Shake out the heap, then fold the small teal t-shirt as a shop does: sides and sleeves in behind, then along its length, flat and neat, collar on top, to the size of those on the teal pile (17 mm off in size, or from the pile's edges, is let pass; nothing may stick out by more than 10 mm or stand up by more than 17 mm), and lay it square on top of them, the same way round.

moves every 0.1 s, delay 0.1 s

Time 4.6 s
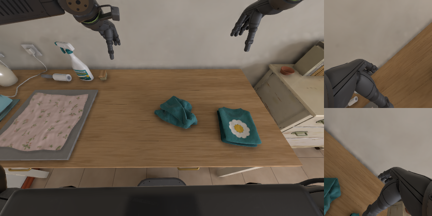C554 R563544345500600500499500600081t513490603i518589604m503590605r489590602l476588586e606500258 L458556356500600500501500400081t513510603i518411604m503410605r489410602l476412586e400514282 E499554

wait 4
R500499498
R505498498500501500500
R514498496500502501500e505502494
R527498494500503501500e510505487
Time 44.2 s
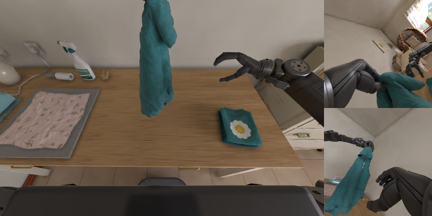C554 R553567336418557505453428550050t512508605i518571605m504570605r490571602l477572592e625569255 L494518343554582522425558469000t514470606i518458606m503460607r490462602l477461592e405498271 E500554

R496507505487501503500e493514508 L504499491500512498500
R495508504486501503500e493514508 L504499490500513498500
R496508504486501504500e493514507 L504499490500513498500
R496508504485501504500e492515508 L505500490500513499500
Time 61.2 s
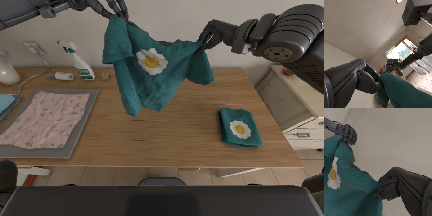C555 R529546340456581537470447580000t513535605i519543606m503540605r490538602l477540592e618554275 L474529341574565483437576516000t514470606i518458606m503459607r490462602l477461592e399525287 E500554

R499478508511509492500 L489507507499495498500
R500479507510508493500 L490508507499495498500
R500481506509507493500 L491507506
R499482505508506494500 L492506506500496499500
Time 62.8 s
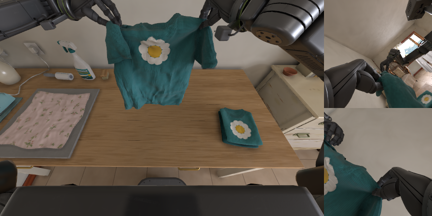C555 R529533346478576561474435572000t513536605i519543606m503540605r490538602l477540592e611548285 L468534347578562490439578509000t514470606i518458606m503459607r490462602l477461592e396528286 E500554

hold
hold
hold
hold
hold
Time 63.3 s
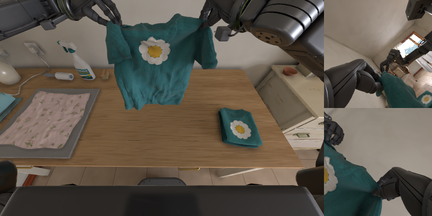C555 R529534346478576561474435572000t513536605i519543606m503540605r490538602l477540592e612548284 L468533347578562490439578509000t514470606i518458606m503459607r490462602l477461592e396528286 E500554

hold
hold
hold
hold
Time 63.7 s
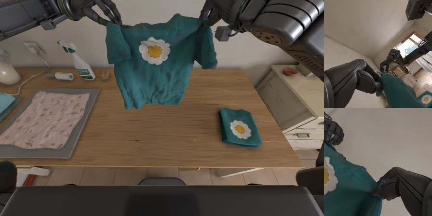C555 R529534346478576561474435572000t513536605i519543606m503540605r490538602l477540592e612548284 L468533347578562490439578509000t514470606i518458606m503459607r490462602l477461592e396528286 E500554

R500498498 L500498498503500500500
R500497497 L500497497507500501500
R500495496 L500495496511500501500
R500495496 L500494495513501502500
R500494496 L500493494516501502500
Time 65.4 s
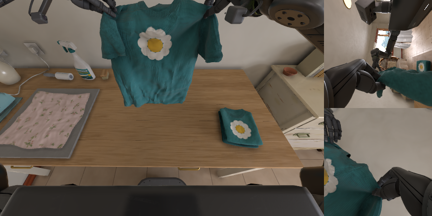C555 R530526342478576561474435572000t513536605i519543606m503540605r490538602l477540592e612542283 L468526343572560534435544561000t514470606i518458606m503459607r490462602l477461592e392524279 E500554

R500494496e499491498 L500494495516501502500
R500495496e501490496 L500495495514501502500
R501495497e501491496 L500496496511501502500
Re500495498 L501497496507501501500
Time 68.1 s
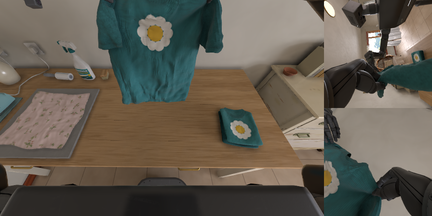C555 R530522342478576561474435572000t513536605i519543606m503540605r490538602l477540592e611538282 L468522343571553547435525571000t514470606i518458606m503459607r490462602l477461592e391523277 E500554

R499513487 L500513486
R500458525 L500458524
R501417552 L500417552
R501407556 L501407555
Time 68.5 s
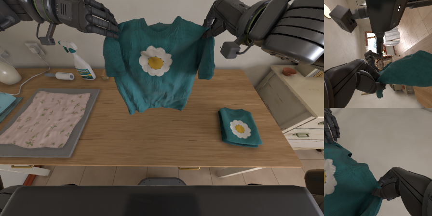C554 R530535335478576561474435571000t513536605i519543606m503540605r490538602l477540592e615542281 L468535336571552548434524571000t514470606i518458606m503459607r490462602l477461592e386528274 E500554

R500433536 L502432535e545467531
R500478506e492489504 L502478505e514488508
R500533472e517514487 L500534473e475515482
R500576450e531533474 L499577451e451537464
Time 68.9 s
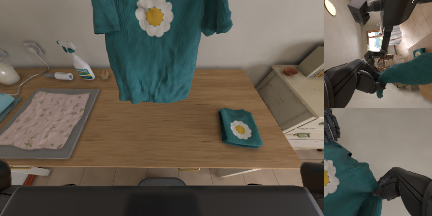C555 R529510350478577559474436573000t513536605i519543606m503540605r490538602l477540592e606532286 L468510350571553547435525571000t514470606i518458606m503459607r490462602l477461592e399516282 E500554

R499593442e533540470 L499594443e449545459
R499571457 L500571456
R500529481 L501529481
R501466519 L501466518
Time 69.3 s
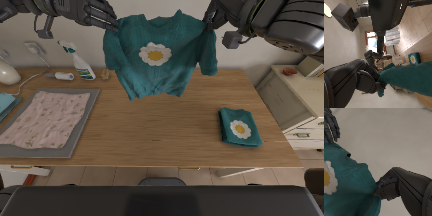C554 R530532337478576561474435571000t513536605i519543606m503540605r490538602l477540592e616542279 L468532338571552548434525571000t514470606i518458606m503459607r490462602l477461592e385529272 E500554

R501428541 L501428540
R501443529 L501444528
R501483504e496492503 L501483503
R500507488e505501494 L500507487500500500500
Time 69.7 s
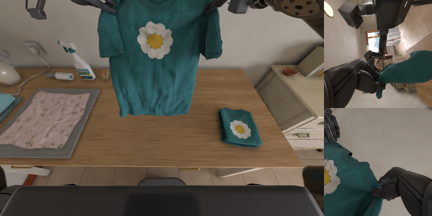C554 R530523342478577560474436572000t513536605i519543606m503540605r490538602l477540592e611537284 L468523343571552547434525571000t514470606i518458606m503459607r490462602l477461592e391522278 E500554

hold
hold
L500502500
R501501501
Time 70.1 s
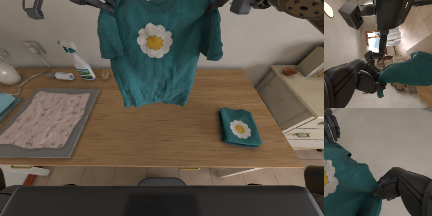C554 R530522341478576561474435572000t513536605i519543606m503540605r490538602l477540592e612537283 L468523341571552547434525571000t514470606i518458606m503459607r490462602l477461592e389524277 E500554

hold
hold
hold
hold
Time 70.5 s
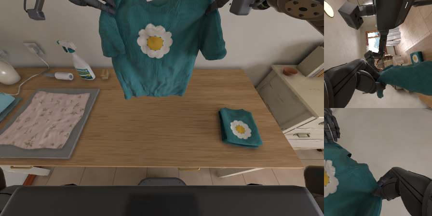C555 R530523341478577560474436572000t513536605i519543606m503540605r490538602l477540592e612537281 L468523341571552547434525571000t514470606i518458606m503459607r490462602l477461592e389524276 E500554

hold
hold
hold
hold
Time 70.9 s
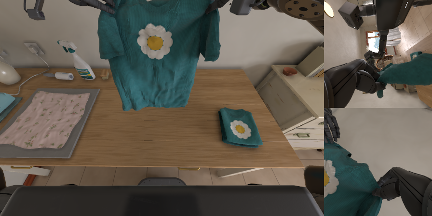C555 R530523341478576560474436572000t513536605i519543606m503540605r490538602l477540592e612537282 L468523341571552547434525571000t514470606i518458606m503459607r490462602l477461592e389524276 E500554

hold
hold
hold
hold
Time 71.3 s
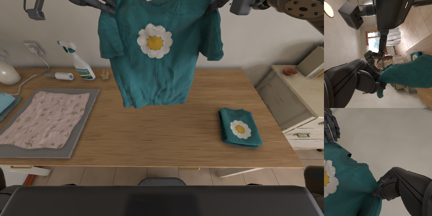C555 R530523341478576560474436572000t513536605i519543606m503540605r490538602l477540592e612537282 L468523341571552547434525571000t514470606i518458606m503459607r490462602l477461592e389524276 E500554

hold
hold
hold
hold
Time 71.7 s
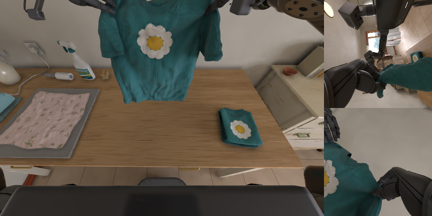C555 R530523341478576560474436572000t513536605i519543606m503540605r490538602l477540592e612537282 L468523341571552547434525571000t514470606i518458606m503459607r490462602l477461592e389524276 E500554

hold
hold
hold
hold
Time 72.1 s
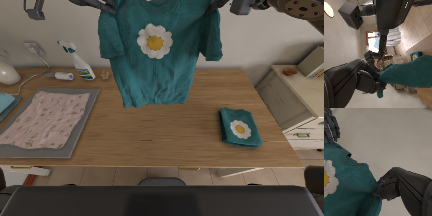C555 R530523341478576560474436572000t513536605i519543606m503540605r490538602l477540592e612537282 L468523341571552547434525571000t514470606i518458606m503459607r490462602l477461592e389524276 E500554

hold
hold
hold
hold
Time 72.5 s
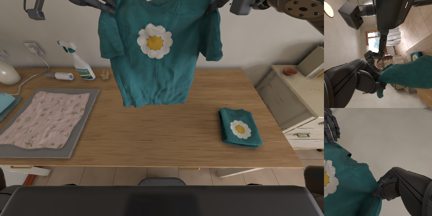C555 R530523341478576560474436572000t513536605i519543606m503540605r490538602l477540592e612537282 L468523341571552547434525571000t514470606i518458606m503459607r490462602l477461592e389524276 E500554

hold
hold
hold
hold
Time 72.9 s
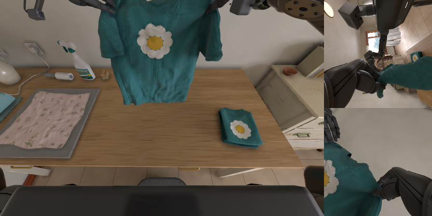C555 R530523341478576560474436572000t513536605i519543606m503540605r490538602l477540592e612537282 L468523341571552547434525571000t514470606i518458606m503459607r490462602l477461592e389524276 E500554

hold
hold
hold
hold
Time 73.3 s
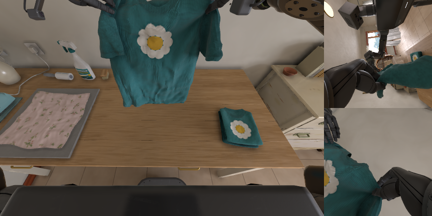C555 R530523341478576560474436572000t513536605i519543606m503540605r490538602l477540592e612537282 L468523341571552547434525571000t514470606i518458606m503459607r490462602l477461592e389524276 E500554

hold
hold
hold
hold
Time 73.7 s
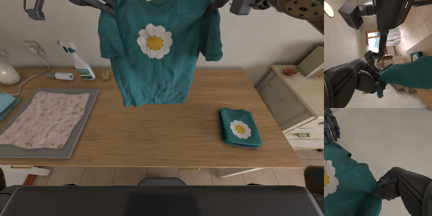C555 R530523341478576560474436572000t513536605i519543606m503540605r490538602l477540592e612537282 L468523341571552547434525571000t514470606i518458606m503459607r490462602l477461592e389524276 E500554

hold
hold
hold
R500500504 L500499504500499499500
R500500510 L500499509499498499500
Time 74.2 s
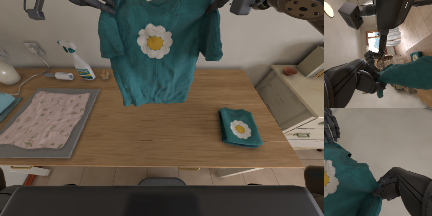C555 R530523341478576560474436572000t513536605i519543606m503540605r490538602l477540592e612537282 L468523341571552547434525571000t514470606i518458606m503459607r490462602l477461592e389524276 E500554

R500501515501501500500 L499500514499497499500e507497508
R500501517 L499501517499497499500e508497509
R500502518502502500500 L499502519499497498500e509498510
R499502519 L499502519499496498500
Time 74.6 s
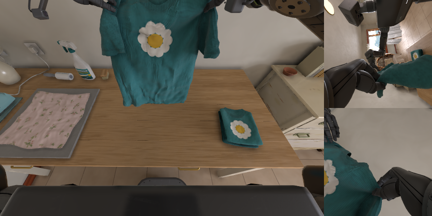C555 R530523346478576561475435572000t513536605i519543606m503540605r490538602l477540592e611538283 L467524346570552548433527569000t514470606i518458606m503459607r490462602l477461592e391523278 E500554

R499504521 L499503520498496498500
R500505522502501500500 L499504521498495498500
R500506523502502501500 L499506523498495498500
R500507523 L500507524498495498500
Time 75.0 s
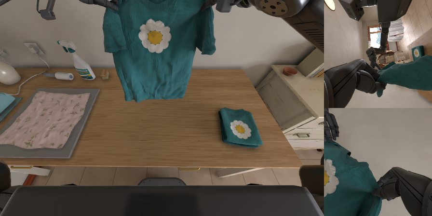C555 R529525353479575563476434571000t513536605i519543606m503540605r490538602l477540592e609539286 L467525354569551550430530565000t514470606i518458606m503459607r490462602l477461592e394523282 E500554

R500508524502502501500 L500508524498495498500
R500509524502502500500 L500508524498494497500
R500511526503502500500 L500510525498494497500
R500513527503502501500 L500513527498493496500
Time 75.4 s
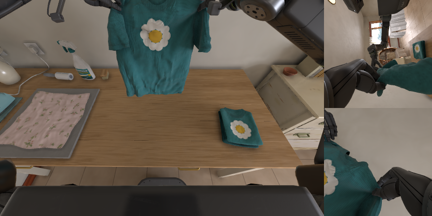C555 R529527362480574564478433570000t513536605i519543606m503540605r490538602l477540592e607542289 L467528362568551553428534560000t514470606i518458606m503459607r490462602l477461592e397525286 E500554

R500517529503502501500 L500517529498493496500
R501520530502503501500e491510509 L501521529498492496500
R501524528503503501500 L500523527497492496500
R500526524 L501526523497492496500
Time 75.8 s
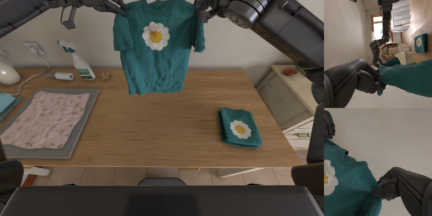C555 R529533372481572567480431569000t513536605i519543606m503540605r490538602l477540592e604546291 L467534372566549557425539554000t514470606i518458606m503459607r490462602l477461592e401529291 E500554

R500527516502502500500 L500527515
R500527508500501500500 L500527507
R500527497498500499500 L500527496501500501500
R500527488496499499500 L500528487502503502500
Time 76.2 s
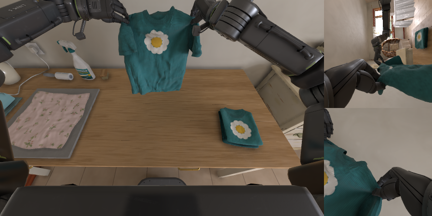C555 R529543378482571568482430569000t513536605i519543606m503540605r490538602l477540592e603550293 L467543378564549559423542548000t514470606i518458606m503459607r490462602l477461592e403534293 E500554

R501528479494499498500 L500529479502505503500e489508493
R501528474494498498500 L499529473503506504500
R501529471493498498500 L500529470502507504500
R500529470493498498500 L500529469503507504500
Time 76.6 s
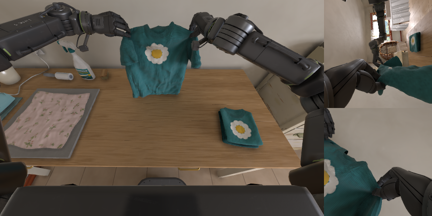C555 R529551373483575564480434572000t513536605i519543606m503540605r490538602l477540592e605554291 L467551373565549558424539552000t514470606i518458606m503459607r490462602l477461592e398537291 E500554

R500529471493497498500 L500529470502508504500
R500528472493497498500e510503489 L500528472503508504500
R500526473492497497500 L500526473503508504500
R501525474492497497500 L500525474503508503500
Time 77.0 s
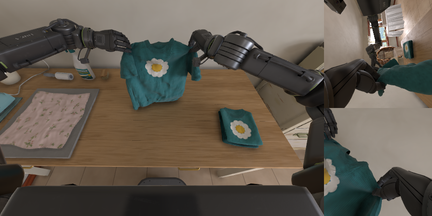C555 R529562362482580557476440577000t513536605i519543606m503540605r490538602l477540592e609557287 L467563362568550553428533561000t514470606i518458606m503459607r490462602l477461592e393540287 E500554

R501524475492496497500 L499524474503508503500
R501523475492496497500 L500524475503509503500
R500522476492496497500 L500523475503508503500
R500522476492497497500 L500522476503508503500
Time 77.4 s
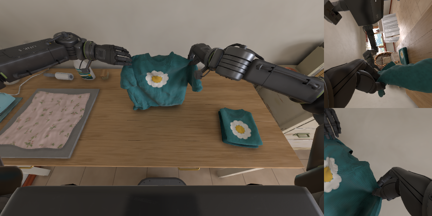C555 R529570355483585550471447580000t513536605i519544606m503540606r490538602l477540592e612557283 L467570355571551549432529567000t514470606i518458606m503459607r490462602l477461592e390543284 E500554

R500522476493497497500 L500521476503507503500
R500520477493497497500 L499520477503507503500
R500519477494497497500 L500520477503507503500
R500518479494497498500 L500518478503507503500
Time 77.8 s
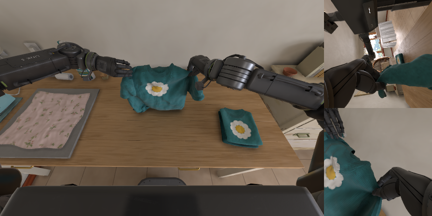C555 R529578346484590541466456583000t513536605i519544606m503541606r490538602l477540592e614559281 L467578346573551545438524575000t514470606i518458606m503459607r490462602l477461592e388545282 E500554

R500517479494498498500 L500517479503507503500
R500516480494498498500 L500516480502506502500
R500514481494498498500 L500515481502506502500
R500514482495497498500 L500513482502505502500e498500497
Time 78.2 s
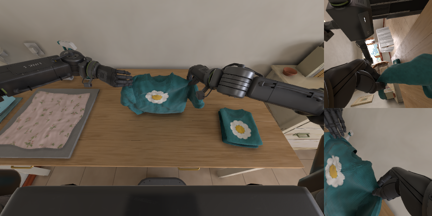C555 R529584339486593535463463585000t513536605i519544606m503541606r490538602l477540592e615560279 L467585340575552541443520580000t514470606i518458606m503459607r490462602l477461592e386547280 E500554

R500512483495498498500 L500512483502505502500
R501511484496498498500 L500511484502505502500
R501510486496498498500e503497497 L500510485502504502500
R500509488 L500509487502504502500
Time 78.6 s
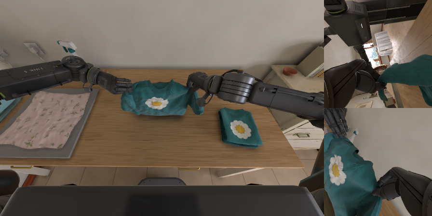C555 R529588334487595529460468586000t513536605i519544606m503541606r490538602l477540592e616560277 L467588334576553538447517583000t514470606i518458606m503459607r490462602l477461592e385547278 E500554

R500505491498499499500 L500506491
hold
hold
R500500499
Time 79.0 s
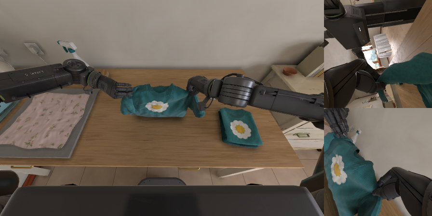C555 R529590331487595527459470586000t513536605i519544606m503541606r490538602l477540592e617560276 L467591332576553537449515585000t514470606i518458606m503459607r490462602l477461592e384548277 E500554

R500500499
hold
hold
hold
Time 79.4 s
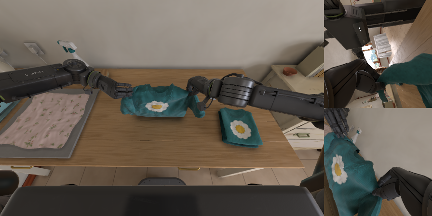C555 R529590331488596527459470586000t513536605i519544606m503541606r490538602l477540592e617560276 L467591332576553536449515585000t514470606i518458606m503459607r490462602l477461592e384548277 E500554

hold
hold
hold
L500499498
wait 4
L500499500
R500499500 L500499501 B499500500
R500499502 L500500503 B497500500
R500499505 L500500504 B495500500
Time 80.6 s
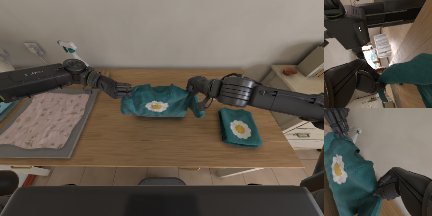C555 R529590331488596527459470586000t513536605i519544606m503541606r490538602l477540592e617560276 L467591332576553536449515585000t514470606i518458606m503459607r490462602l477461592e384548277 E500554

R501499507 L500499506 B493500500
R501499509 L500499508 B491500500
R501499511 L500499511 B489500500
R500499513 L501499513i497522488 B487500500
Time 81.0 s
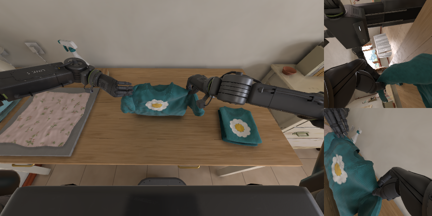C555 R529590334488596527459471586000t513536605i519544606m503541606r490538602l477540592e616560277 L467591334576553536449515585000t514470606i518458606m503459607r490462602l477461592e385548279 E500554

R500499515 L500499515 B486500500
R500500516 L500499516 B485500500
R500500517 L500499517 B485500500
R500499519 L500499519 B484500500
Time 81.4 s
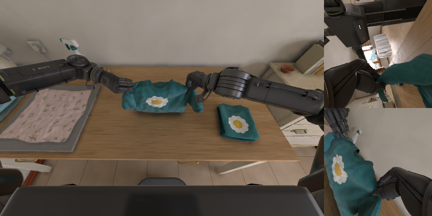C555 R529590338488596527459471586000t513536605i519544606m503541606r490538602l477540592e615560278 L467591338576553536449515585000t514470606i518458606m503460607r490462602l477461592e388548282 E500554

R500499519 L501499519 B483500500
R500499520 L501499519 B483500500
R501499519 L500499519 B483500500
R501499519 L500499519 B484500500
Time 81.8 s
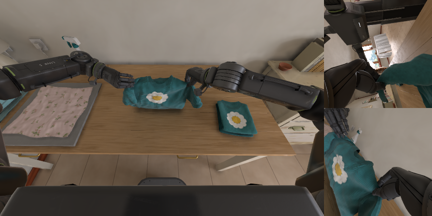C555 R529591346488596526458471586000t513536605i519544606m503541606r490538602l477540592e613560281 L467591346576553536449515585000t514470606i518458606m503460607r490462602l477461592e392549287 E500554

R500499519 L500500519 B484500500
R500499518 L500499518 B485500500
R500499517 L500499516 B486500500
R500499514 L500499515 B487500500
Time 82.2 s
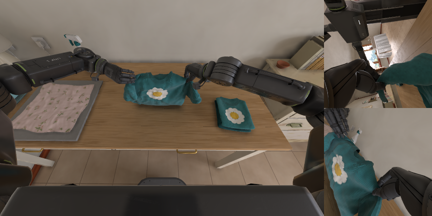C555 R529591352488596527459471586000t513536605i519544606m503541606r490538602l477540592e611560284 L467591352576553536449515585000t514470606i518458606m503460607r490462602l477461592e397550291 E500554

R500499513 L500500513 B488500500
R500499511 L500500511 B490500500
R500499509 L500499509 B492500500
R500500508 L500499507 B494500500
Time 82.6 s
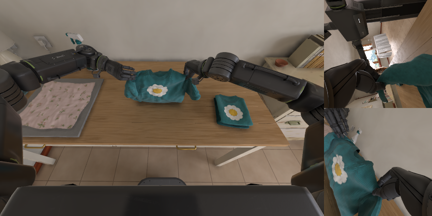C555 R529590357487596527459471586000t513536605i519544606m503541606r490538602l477540592e609561286 L467591357576553536449515585000t514470606i518458606m503460607r490462602l477461592e401551295 E500554

R501500505 L500499505 B496500500
L500499502
hold
hold
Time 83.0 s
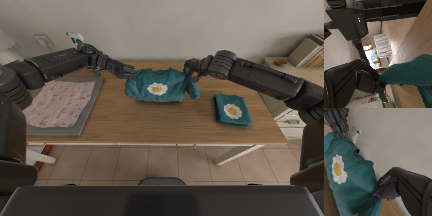C555 R529590360487596527459470586000t513536605i519544606m503541606r490538602l477540592e608561287 L467591360576553536449515585000t514470606i518457606m503460607r490462602l477461592e403551296 E500554

R500499499
hold
hold
hold
hold
